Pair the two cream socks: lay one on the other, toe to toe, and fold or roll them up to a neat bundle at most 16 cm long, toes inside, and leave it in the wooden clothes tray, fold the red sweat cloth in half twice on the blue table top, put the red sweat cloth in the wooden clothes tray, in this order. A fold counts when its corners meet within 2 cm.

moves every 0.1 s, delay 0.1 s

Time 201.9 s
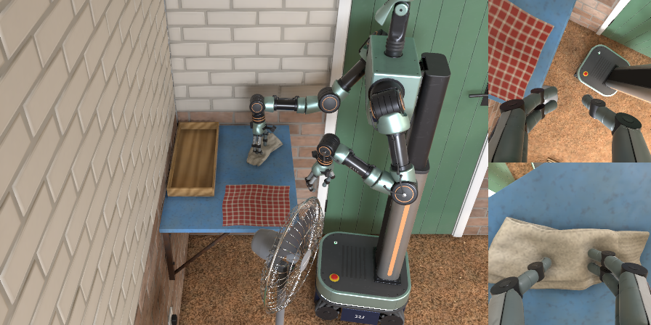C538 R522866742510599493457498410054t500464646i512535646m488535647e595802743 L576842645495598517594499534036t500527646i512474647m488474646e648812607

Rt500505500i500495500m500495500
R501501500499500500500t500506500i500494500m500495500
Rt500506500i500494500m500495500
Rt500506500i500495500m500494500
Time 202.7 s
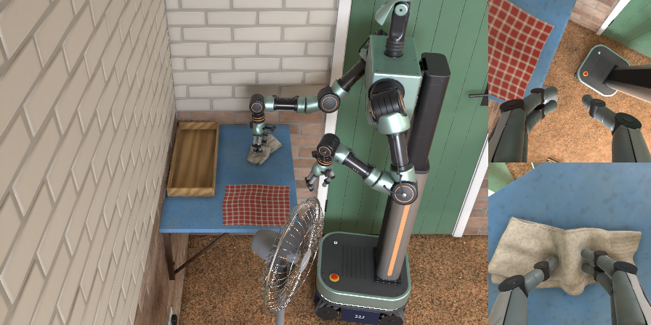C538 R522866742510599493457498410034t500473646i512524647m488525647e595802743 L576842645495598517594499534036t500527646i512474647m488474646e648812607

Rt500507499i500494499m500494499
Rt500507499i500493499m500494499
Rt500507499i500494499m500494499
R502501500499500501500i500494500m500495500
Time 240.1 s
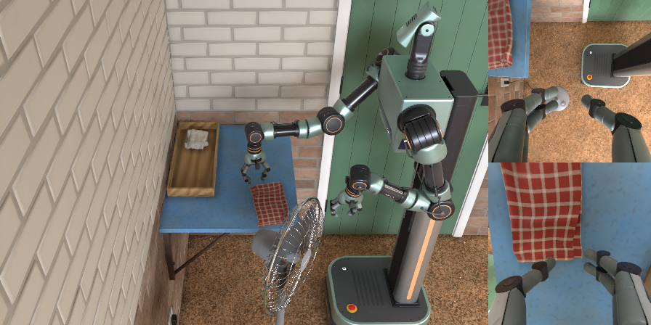C538 R515855674506600497402505483041t500471645i512529647m488529647e590794690 L594842606490596526599511500034t500527645i512475647m488475646e674815590

R510490501498500495500
hold
hold
hold
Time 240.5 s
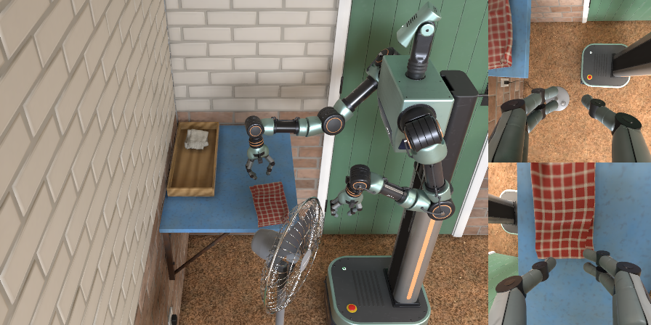C538 R519850674513599494402512483040t500471645i512528647m488529647e590794690 L594842607490596526599511500034t500527645i512475647m488475646e674815590

B500501498
B500505488
B500510472
B500516456
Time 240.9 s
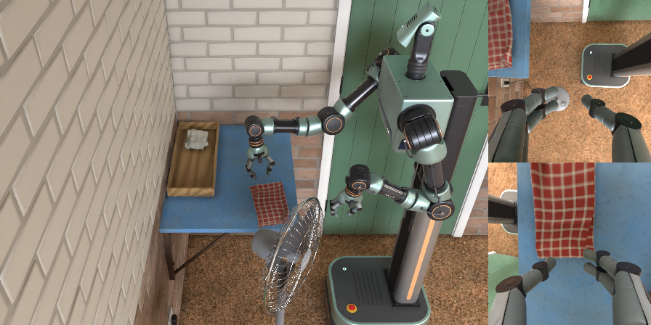C538 R519850676514599494402512484040t500471645i512528647m488529647e590794691 L594842607490596526599511498034t500527645i512475647m488475646e674815589

B500521444
B500525436
B500527430
B501526431
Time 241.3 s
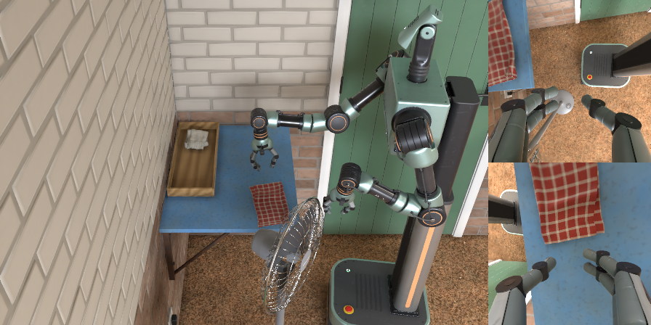C538 R525850690512599492401512500040t500471645i512528647m488529647e597794693 L588842610494596527598511483034t500527645i512475647m488475646e663815580

B501524434
B500520445
B500516456
B500510471
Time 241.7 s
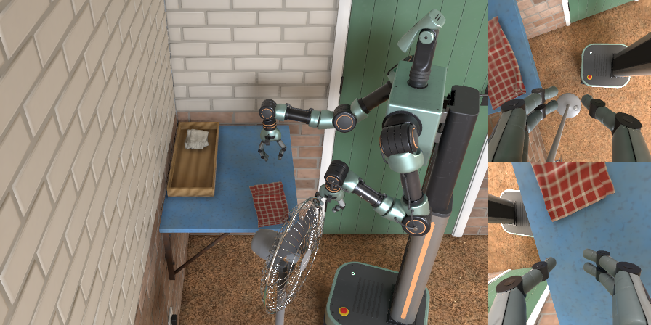C538 R534850705511599490403513518040t500471645i512528647m488529647e606794695 L580842614500596528593510464034t500527645i512475647m488475646e649815571

hold
hold
hold
hold
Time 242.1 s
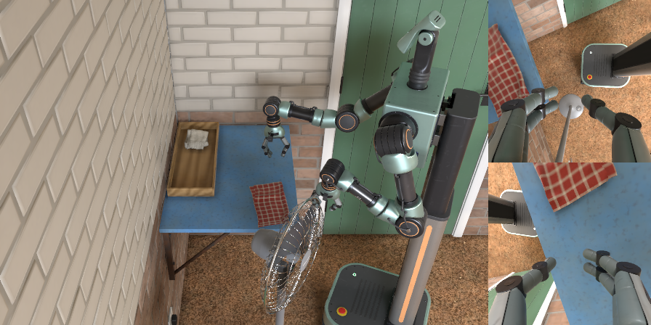C538 R537850709510599489404512523040t500471645i512528647m488529647e608794695 L579842616501596528591511460034t500527645i512475647m488475646e645815569

hold
hold
R502499497499499500500t500505500i500495500m500495500 L496500505502498499500t500492500i500509500m500508500
R503499495497498500500 L490502513503496497500t500488500i500512500m500511500
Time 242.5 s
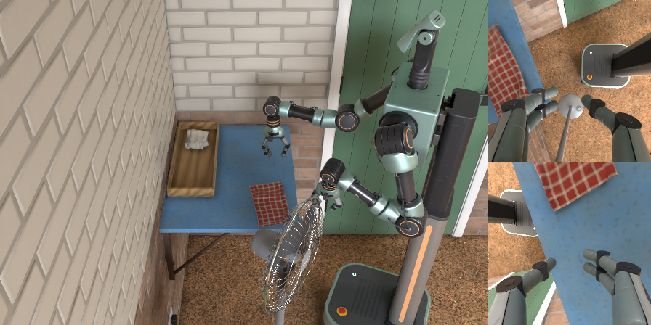C538 R537850709510599489404512523040t500471645i512528647m488529647e608794695 L579842616501596528591511460034t500527645i512475647m488475646e646815569

R504499491494497501500t500505500i500495500m500495500 L479504524505492493500t500488500i500512500m500512500
R505500489491496501500t500505500i500495500m500495500 L472506533506489490500t500498499i500503499m500502499
R506500487490496501500t500505500i500495500m500495500 L467507536506488488500t500494498i500505498m500505499
R506500485490495501500t500505500i500495500m500495500 L465507539506488488500t500499500i500501500m500501500
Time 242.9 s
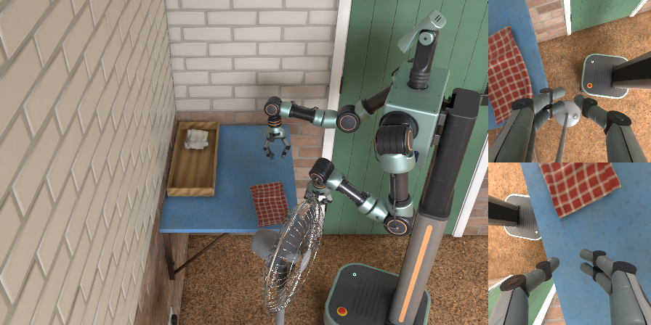C538 R538850705510598482403513518029t500477645i512522647m488523647e609795695 L571844625507594534595504470012t500515645i512486647m488486646e635819576

R506499485490495502500t500505500i500495500m500495500 L463505537504488489500t500495499i500504499m500504499
R506499486490495502500t500505500i500495500m500495500 L461504535501489490500t500493497i500506498m500505498
R507499487491496502500t500505500i500495500m500495500 L458503533498490493500t500499501i500501501m500501501
R506499487491496502500t500505500i500495500m500495500 L457502531494491495500t500500501i500500501m500500501
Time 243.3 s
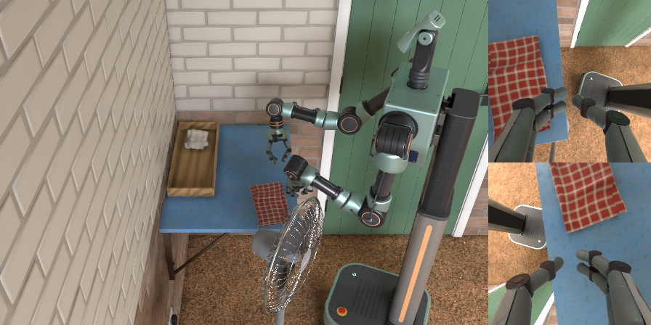C538 R540850698509594468401513509017t500483645i512517647m488517647e611797695 L555846642517590541598488487005t500511644i512489645m488489645e615820588

R506499487491496502500t500505500i500495500m500495500 L456501529491491497500t500503503i500498502
R506500487491496502500t500505500i500495500m500495500 L456500528489491499500t500502501
R506500487491496502500t500505500i500495500m500495500 L457500529488491501500i500499500
R505499487491496502500t500505500i500495500m500495500 L458500531488491502500
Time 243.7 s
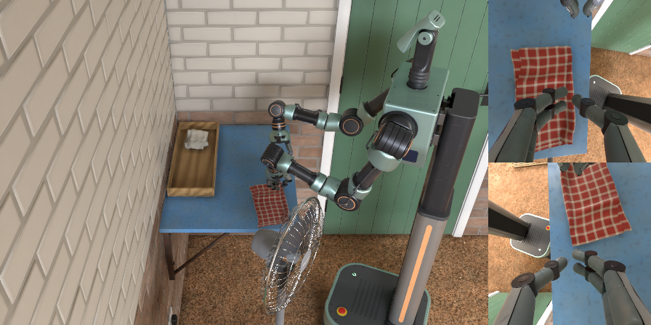C538 R542850693509590457401511502006t500489645i512511647m488512647e614799695 L535848654517593532598481502006t500512646i512489647m488489646e596814604

R505500487492496503500t500505500i500494500m500495500 L461502531488491503500
R506501487492497503500t500501499i500498499m500498499 L465503530488492504500
R506503486492497503500t500504498i500496498m500496498 L472508527489493505500
R506506486492496503500t500508496i500494497m500493497 L477513523490494506500
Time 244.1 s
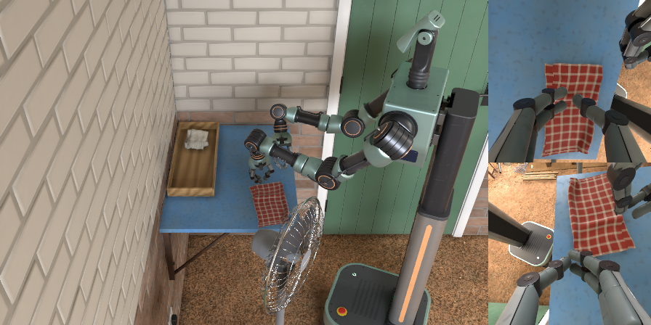C538 R544851687508584447400507495000t500494645i512506647m488506647e616801695 L518849667512598517597485517007t500513646i512488646m488489646e580800618

R506511485492496504500t500509496i500493497m500493497 L487521515492496507500
R506514485493496504500t500507497i500494498m500495498 L495526508495498507500
R506512488496497503500t500501500i500499500m500499500 L501524502498499506500
R504509491498498503500 L501517500
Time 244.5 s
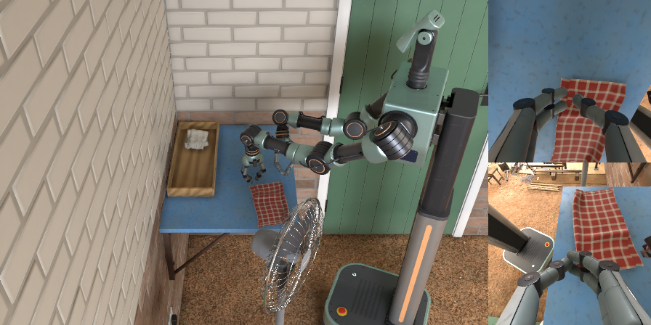C538 R546855681508578438401501489000t500496644i512504646m488504645e618803694 L511858675504600505597495524007t500513646i512488646m488489646e574790625

R502504495m500499500 L502509499500500502500
R501501498
hold
hold
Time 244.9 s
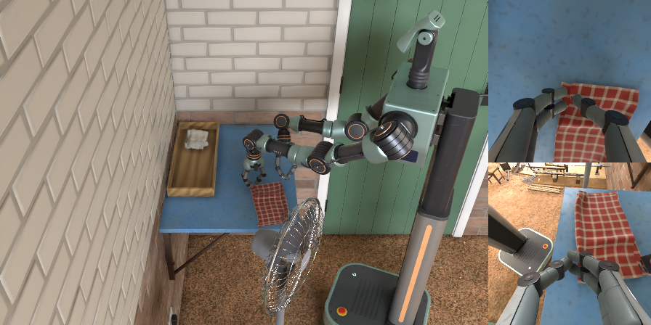C538 R547858679507577437401498487000t500495645i512504646m488505646e619804693 L511863675500600505597499524007t500513646i512488646m488489646e575791625

L501500499t500498500i500501500m500501500
L501501498501500501500t500497499i500502500
L501502498t500499500
L501504498501499501500t500497499i500502499m500502500
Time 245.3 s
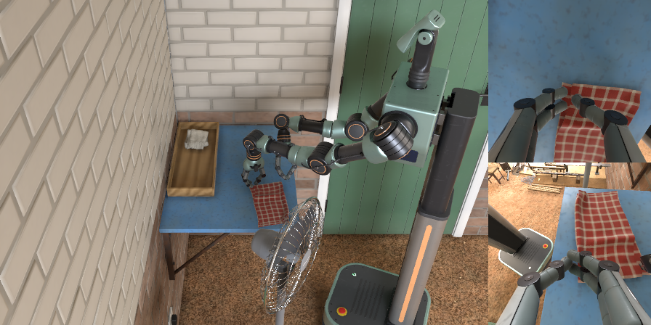C538 R547858679507577437401498487000t500495645i512504646m488505646e619804693 L511863675499600505597499524005t500511645i512489647m488489646e575791625

L500504499501499502500t500501500i500501500m500500501
L501505499i500499500
L501504499501500501500i500499500
L501504499501500501500
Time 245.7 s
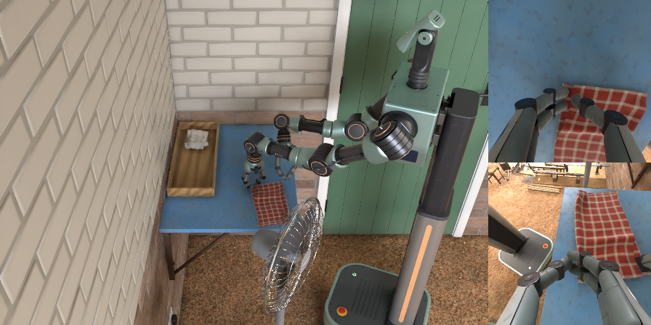C538 R547858679507577437401498487000t500495645i512504646m488505646e619804693 L511866674498600506597501525005t500511645i512490646m488490647e576792624

L501505499501500501500
L502504499501500501500
L502503499501500501500
L502502499501500501500
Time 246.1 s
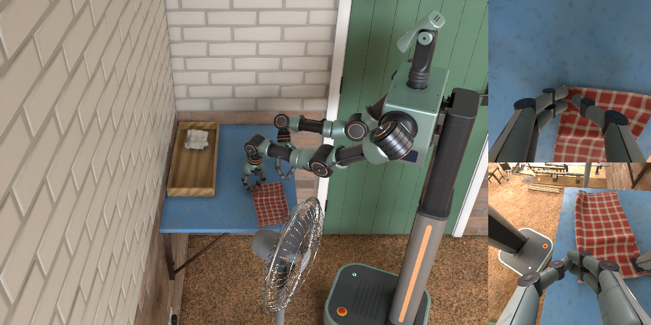C538 R547858679507577437401498487000t500495645i512504646m488505646e619804693 L511868674496600508597502525005t500512645i512490646m488490647e576793624

L502502499501500501500
Lt500499500
Lm500499500
hold
Lt500497500i500503500m500504500
L502502499t500496501i500504501
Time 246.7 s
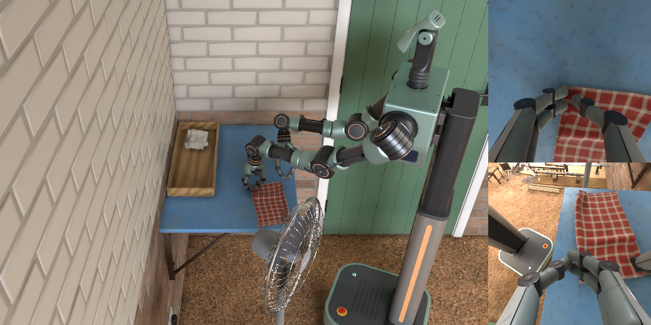C538 R547858679507577437401498487000t500495645i512504646m488505646e619804693 L510868674495599509597503525004t500511645i512490646m488490646e577794623

L501502499
L500502498t500495500i500505500m500504501
L499502498t500495500i500506500m500504501
L499502498t500494500i500506500m500504501
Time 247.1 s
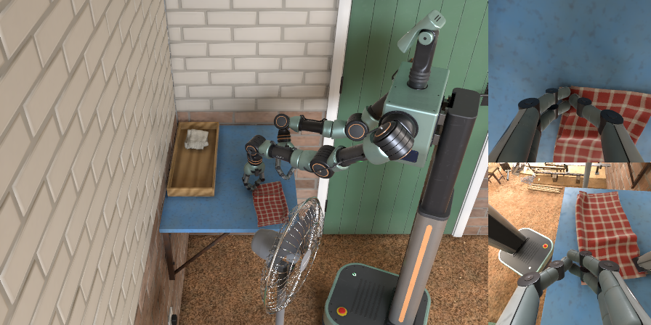C538 R547858679507577437401498487000t500495645i512504646m488505646e619804693 L510868674495599509597503525000t500507646i512493647m488495646e577794623

L499502498t500498499i500501499m500499500
Lt500494497i500505497m500503498
Lt500490495i500508496m500507497
Lt500488495i500510496m500509497
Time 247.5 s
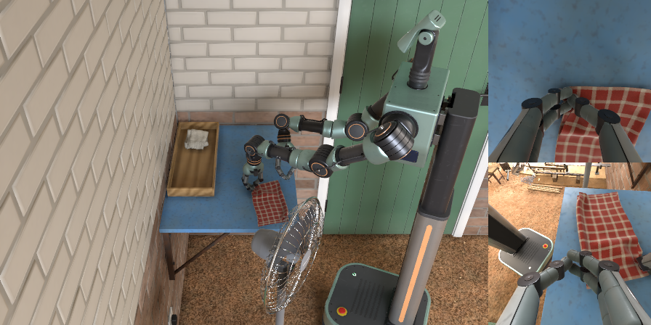C538 R547858679507577437401498487000t500495645i512504646m488505646e619804693 L509868674495599509597503525000t500505646i512496647m488497646e576793623

hold
hold
hold
R498499501500502500500
R495500502500504499500t500495500i500505500m500505500
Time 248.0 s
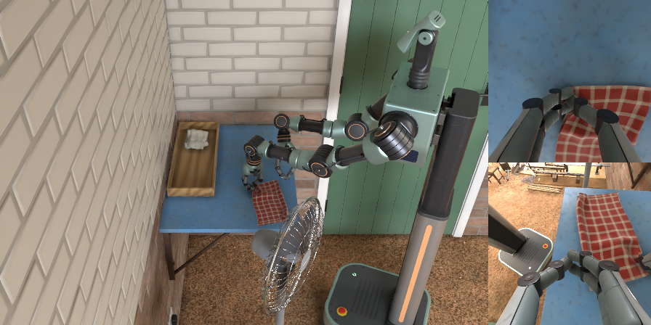C538 R547858679507577437401498487000t500495645i512504646m488505646e619804693 L509868674495599509597503525000t500503645i512498647m488499646e576793623

R492501504500507498500t500484501i500515501m500515501
R490502504499509497500t500482501i500521501m500517501
R489502505499509496500t500480500i500519500m500519500
R489502505500509497500t500488500
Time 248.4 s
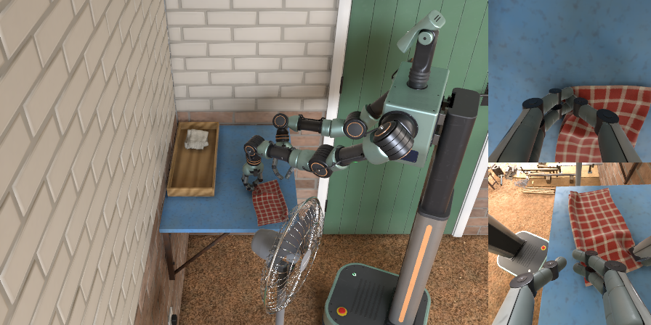C538 R543858680503577436400501496015t500483645i512516647m488516647e618803695 L509868674495599509597503525000t500503645i512497647m488499646e576793623

R491504503500507498500t500493500
R492506501500504499500m500503500
R493507499
R495508498
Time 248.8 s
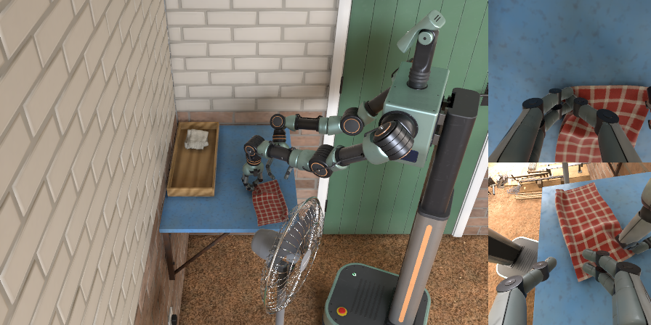C538 R539860682500576435400505506039t500471645i512527646m488527646e614799698 L509868674495599509597503525000t500503645i512497647m488499646e576793623

R498508498501500500500
R500506499
R503505500501499500500
R506503501
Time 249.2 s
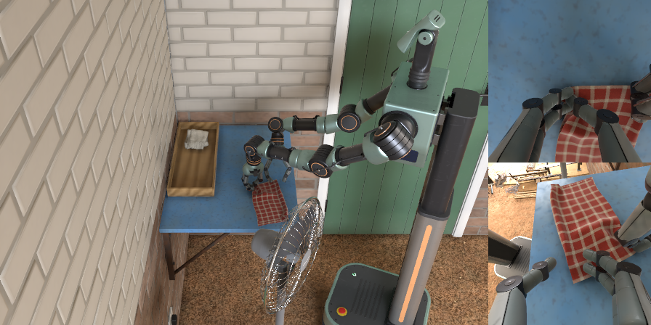C538 R537864681500577436400505506040t500471646i512528646m488528646e612797699 L509868674495599509597503525000t500503645i512497647m488499646e576793623

R508501502
R510500502500501500500
R510499502
R510499502
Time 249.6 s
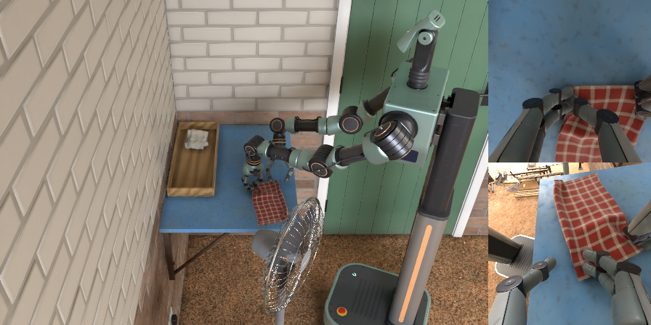C538 R540865682500577437400505506040t500471646i512528646m488528646e614800699 L509868674495599509597503525000t500503645i512497647m488499646e576793623

R510499503499500500500
R509499503
R508500502
R505499501
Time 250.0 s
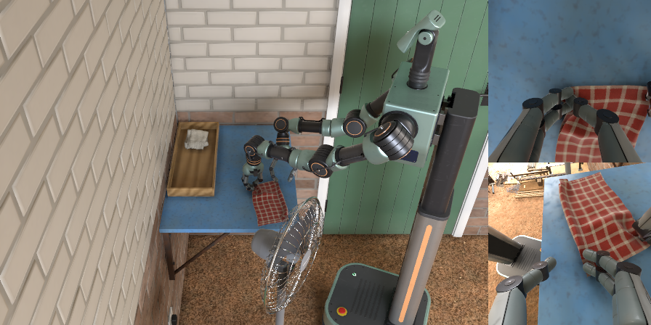C538 R544865683500577436400505506040t500471646i512528646m488528646e619803698 L509868674495599509597503525000t500503645i512497647m488499646e576793623

hold
hold
hold
R501498500
R502496502 L502500499
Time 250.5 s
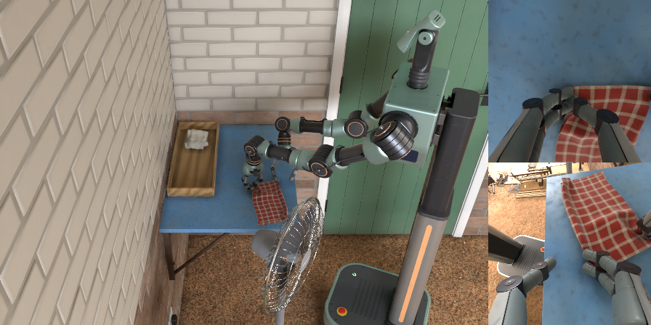C538 R545865684500577436400505506040t500471646i512528646m488528646e620804698 L509868674495599509597503525000t500503645i512497647m488499646e576793623

R503494504 L502499499
R503493505 L502497499
R502492505 L503495499
R502491505 L502494499
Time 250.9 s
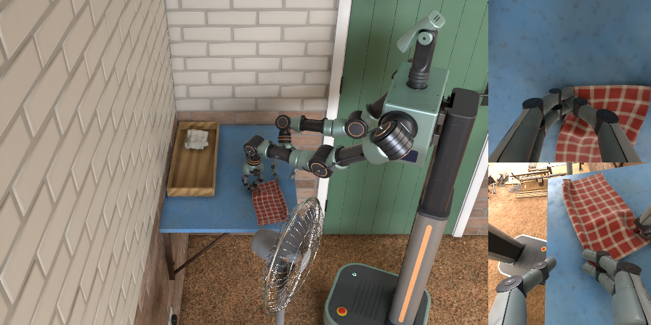C538 R545863685500577436400505506040t500471646i512528646m488528646e621805698 L509867674495599509597503525000t500502645i512497647m488500646e576793623

R503491505 L501494500
R503492505 L501495499
R502494504 L501495499
R501495503
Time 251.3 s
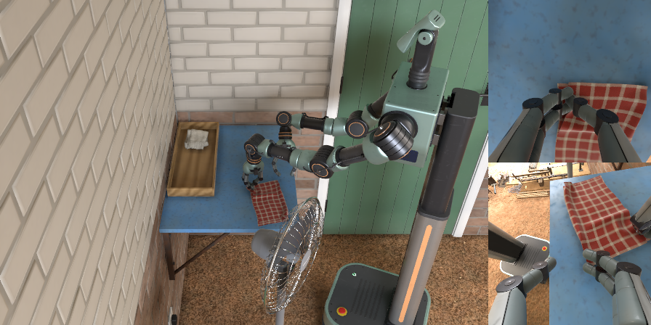C538 R546860688500577436400505506040t500471646i512528646m488528646e621805699 L509866674495599509597503525000t500502645i512497647m488500646e577794623

R501497501 L501498500
R501498500
hold
Lt500503500i500499500m500496501
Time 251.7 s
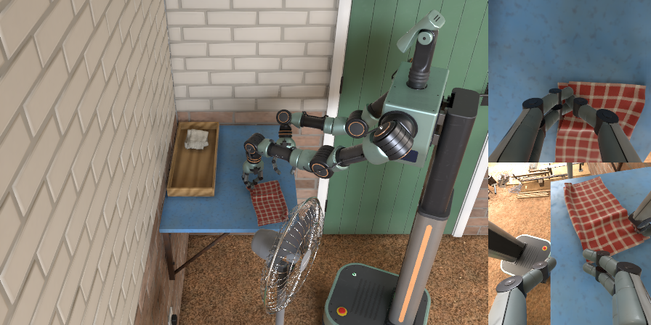C538 R546859689500577436400505506040t500471646i512528646m488528646e621805700 L509865674495599509597503525000t500502645i512497647m488500646e577794623

hold
hold
Lt500500499m500498500
Lt500499500i500501499
Lt500499500
Li500502499
Lt500501500i500501500
hold
Lm500498501
Li500502499
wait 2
Lt500501499
hold
Lm500498500
